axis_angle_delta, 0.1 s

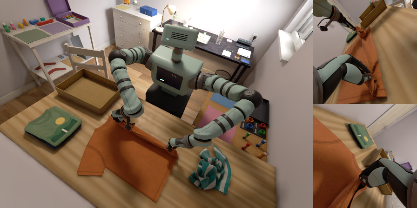R 533 -80 110, -17 0 -98, 17 -98 -3, 0, tips 15 42 101, 19 45 105, 7 46 105. L 493 232 65, 1 0 -100, -38 93 0, 0, tips 13 -34 104, 18 -47 105, 2 -44 105. Base. Camera 873 245 794, -62 -24 -75, -49 86 12

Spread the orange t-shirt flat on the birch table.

right position: 1.0 0.0 -0.5; rotation: 0.03 0.74 0.68 0.7; thumb: 0.4 2.8 -2.1; index: -0.3 -2.4 -1.5; middle: -0.3 -1.3 -0.7
left position: 0.5 0.1 -0.3; rotation: 0.40 -0.02 0.92 1.1; thumb: 0.6 -3.8 -2.5; index: -0.2 2.7 -1.6; middle: 0.2 1.2 -0.8
base: 0.0 0.0 0.0
